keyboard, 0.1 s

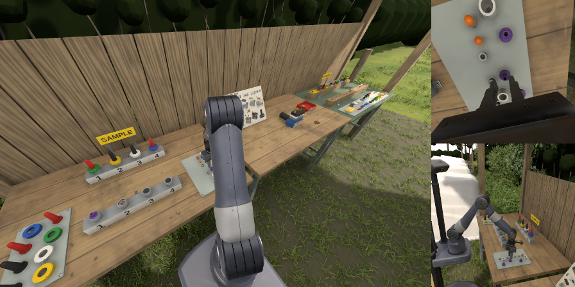R -22 669 556, 0 100 0, 81 0 58, 26. Base. Camera 1579, 0 67 74, 100 0 0

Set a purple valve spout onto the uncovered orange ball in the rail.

> d1
